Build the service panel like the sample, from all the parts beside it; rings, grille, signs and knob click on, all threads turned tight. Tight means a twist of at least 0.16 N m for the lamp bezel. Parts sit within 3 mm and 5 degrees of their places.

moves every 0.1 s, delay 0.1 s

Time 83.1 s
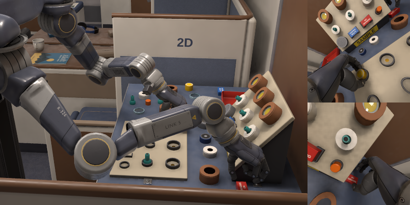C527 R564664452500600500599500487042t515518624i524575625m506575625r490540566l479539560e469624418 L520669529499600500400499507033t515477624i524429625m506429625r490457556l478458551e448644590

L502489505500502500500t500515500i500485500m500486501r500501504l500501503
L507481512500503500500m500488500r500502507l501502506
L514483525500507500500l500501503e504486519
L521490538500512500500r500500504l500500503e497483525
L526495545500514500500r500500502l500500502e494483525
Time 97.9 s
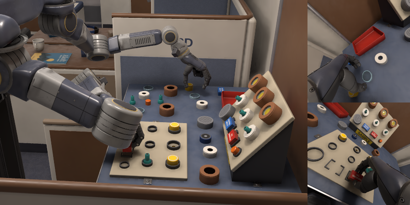C527 R481666496500600500600500493023t515528624i523565625m507567625r490543556l478542551e481607425 L545665603499600500400499507057t515489625i524418626m507417625r490460566l478460559e443627611

hold
hold
hold
R498502500500502500500t502527490i499486496m499487495 L499502499
R498506500500505500500t503533486i498483494m499484493 L499504499
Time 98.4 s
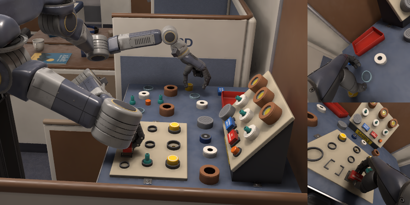C527 R481666496500600500600500492023t515528624i523565625m507567625r490543556l478542551e481607425 L545664602499600500400499507057t515489625i524418626m507417625r490460566l478460559e443627611

R498508500t503534485i498482494m499483493 L499507498
R499508499 L499508498
R499510499 L499509499
R499512499 L499510500
R499514499499500500500 L499510499
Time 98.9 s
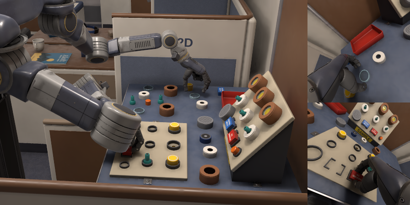C527 R481670496500600500599500488022t514529624i524565625m506566624r490543556l478542551e480610426 L545669602500600500400500507057t515489625i524418626m507417625r490460566l478460559e443629610

R499517499 L500509499
R499515499 L501507499
R498512499e500501501 L501507500
R498508499e501499501 L501506500
R498504499 L500503499
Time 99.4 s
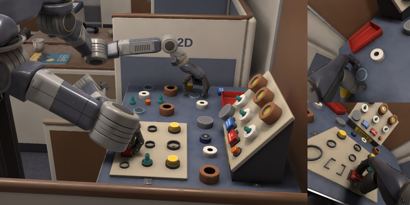C527 R481671496501600500599499488022t514528623i524564625m506565623r490543556l478542551e480610427 L545674602499600500400499507057t515489625i524418626m507417625r490460566l478460559e443631609

R498504499500500501500 L499501499
hold
L499498499
hold
R498504499
R498501499
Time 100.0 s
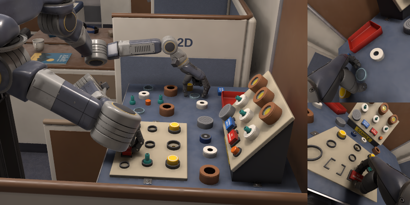C527 R481670496500600500599500488022t514528623i524564625m506565624r490543556l478542551e480610427 L545675602499600500400499507057t515489625i524418626m507417625r490460566l478460559e442631608

R499497499
hold
hold
R498498499
hold
Rt503527491i498487496m499487495 Lt500497499i500504499m500504500
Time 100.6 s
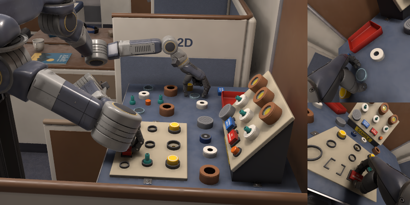C527 R481670496500600499599500488022t514528623i524564625m506566625r490543556l478542551e480610427 L545674602499600500400499507057t515489625i524418626m507417625r490460566l478460559e442631608

Rt501509498i499495499m500495499 L499500499t500489499i500512499m500512500
R499499499t500499500i500501500m500501500 Lt500489500i500511500
R499500499t500498500i500502500m500502500 L499500499t500498500i500501500m500501500
Rt500497499i500503499m500503499 Lt500494499i500501500m500501499r500500499l501500499
Rt500496500i500504500m500504500 Lt501489498i499504499m500503499r500500497l501500497
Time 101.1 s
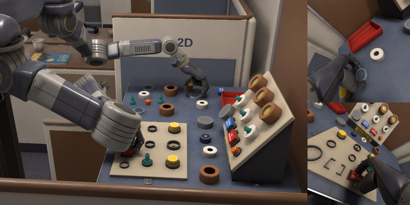C527 R481670496500600499599500488027t514525624i524566625m506568625r490543556l478542551e480610427 L545675602499600500400499507041t515482625i524426625m507426625r490460566l478460559e442631608

R500498499t500488500i500512500m500512500r500498504l500499504 Lt501485497i499508499m499507498
R504489497t500482501i500519501m500519501r500499503l500499503 Li499508499m499507499r500500497
R511480493500502500500t501482500i500519500m500518500r500498507l501498506 L499498499i499508499r500500497l500500498
R525481486500508500500t501488500r500500504l500499503e499487486 L498490499l501500498
R537487481500514500500r500500504e498488483 L498480496r500500497l501499498
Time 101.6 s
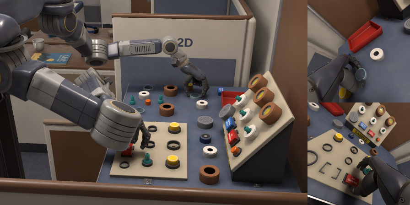C527 R485664494500600499599500485066t515507624i524587626m506588625r490541561l478540555e480608424 L545674602499600500400499508036t515478624i524427625m506427625r490460561l479460556e442631608

R542493479500517500500i500502500r500500502l500500502e496494486 L495473487t500487498r500500497l500499498
R541498479500518499500r500500502e497496490 L491471476
R539499479500519499500 L487477464r500499498l500500498
R538499480500519499500r500500502l501500502 L484487455e498505496
R538500481500518499500r500499501 L482495451r499499498l500499498e499508493
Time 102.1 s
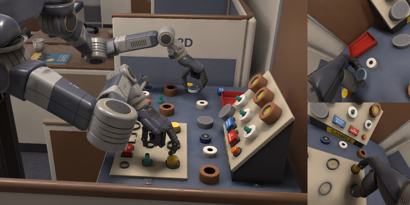C527 R508662483499600500589500454072t515503624i524590625m506590625r490541565l478539558e479604418 L541662590500600500400500507036t515478624i523427625m506428625r491460558l479459553e442630610

R538500481500518499500r500499501 L482498450e501510491
R539500480500518500500 L483499450e504511489
R540499479500518499500 L483500450m501506498r500498499e506510488
R541499479501517499500 L482500450e508509487
R540499480500515499500 L482499451e511508486
